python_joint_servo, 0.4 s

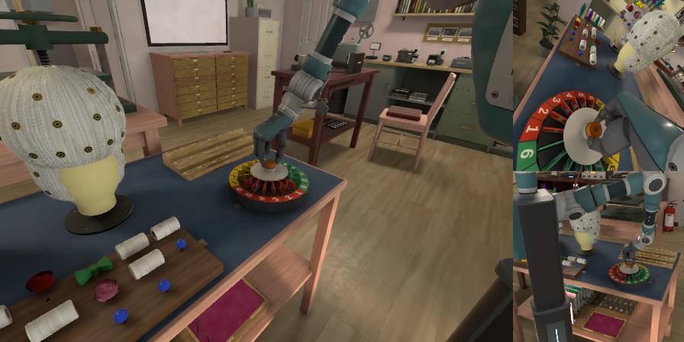R joints 42 114 -113 104 -150 -25 -145, 171 -502 94, 0 0 -100, 94 33 0, 16, tips 15 22 125, 16 61 126, 6 44 74, -10 40 65, -21 39 59. Torso joints 742. Base. Camera 272 102 414, -10 -86 -50, -100 9 4
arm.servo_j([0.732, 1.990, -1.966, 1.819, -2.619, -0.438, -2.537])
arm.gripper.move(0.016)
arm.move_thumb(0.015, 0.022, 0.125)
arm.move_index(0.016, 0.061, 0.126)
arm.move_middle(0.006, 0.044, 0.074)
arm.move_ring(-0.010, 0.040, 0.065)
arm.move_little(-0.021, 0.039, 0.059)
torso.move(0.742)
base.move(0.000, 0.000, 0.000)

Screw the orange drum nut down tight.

arm.servo_j([1.105, 2.127, -2.181, 1.952, -2.326, -0.114, -2.649])
arm.gripper.move(0.001)
arm.move_thumb(0.017, 0.047, 0.117)
arm.move_index(0.019, 0.037, 0.116)
arm.move_middle(0.006, 0.044, 0.069)
arm.move_ring(-0.009, 0.040, 0.060)
arm.move_little(-0.021, 0.039, 0.055)
